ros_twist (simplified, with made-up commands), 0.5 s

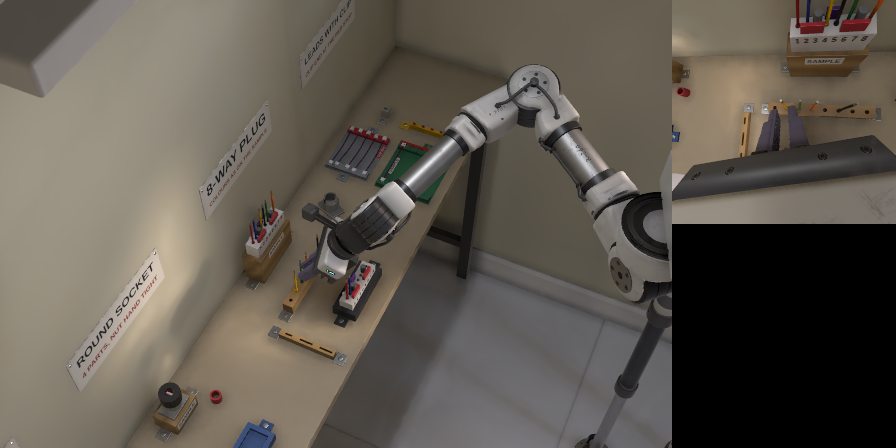R 827 -67 100, 58 -4 -81, -8 -100 -1, 13. Camera 596 928 1534, 10 -61 -79, -99 -13 -3

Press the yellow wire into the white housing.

twist: {linear: {x: 0.029, y: -0.001, z: -0.041}, angular: {x: -0.01, y: 0.01, z: 0.00}}
gripper: {position: 0.013}
